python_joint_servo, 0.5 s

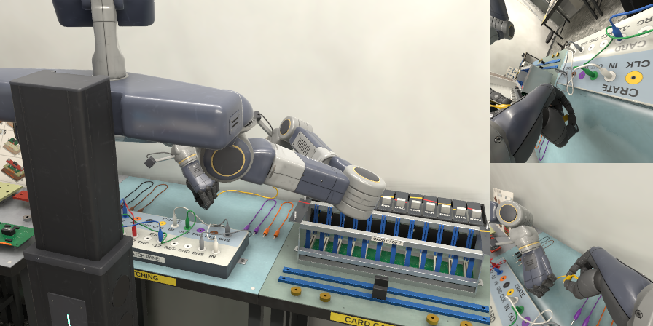R joints 61 70 -87 98 97 -52 17, 480 -103 174, -26 56 -79, 92 40 -1, 0, tips 14 37 124, 17 56 125, 6 45 63, -10 43 56, -22 42 51. L joints 26 71 -95 77 109 -61 -91, 449 -15 55, 18 -16 -97, 60 80 -2, 0, tips 18 -38 106, 19 -51 108, 6 -44 66, -10 -42 59, -22 -41 53. Torso joints 560. Base. Camera -829 -551 787, 88 28 -39, 31 -95 1
right.servo_j([1.057, 1.218, -1.520, 1.708, 1.698, -0.900, 0.300])
right.gripper.move(0.000)
right.move_thumb(0.014, 0.037, 0.124)
right.move_index(0.017, 0.056, 0.125)
right.move_middle(0.006, 0.045, 0.063)
right.move_ring(-0.010, 0.043, 0.056)
right.move_little(-0.022, 0.042, 0.051)
left.servo_j([0.445, 1.230, -1.663, 1.338, 1.908, -1.073, -1.584])
left.gripper.move(0.000)
left.move_thumb(0.018, -0.038, 0.106)
left.move_index(0.019, -0.051, 0.108)
left.move_middle(0.006, -0.044, 0.066)
left.move_ring(-0.010, -0.042, 0.059)
left.move_little(-0.022, -0.041, 0.053)
torso.move(0.560)
base.move(0.000, 0.000, 0.000)

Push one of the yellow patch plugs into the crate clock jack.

right.servo_j([0.753, 1.395, -1.610, 2.029, 1.146, -0.934, 1.025])
right.move_thumb(0.018, 0.065, 0.112)
right.move_index(0.021, 0.028, 0.111)
right.move_ring(-0.011, 0.042, 0.056)
right.move_little(-0.021, 0.042, 0.051)
left.servo_j([0.897, 1.150, -1.610, 1.496, 1.964, -1.183, -2.138])
left.move_thumb(0.018, -0.044, 0.103)
left.move_index(0.020, -0.044, 0.104)
left.move_middle(0.006, -0.045, 0.064)
left.move_ring(-0.010, -0.043, 0.057)
left.move_little(-0.021, -0.042, 0.052)
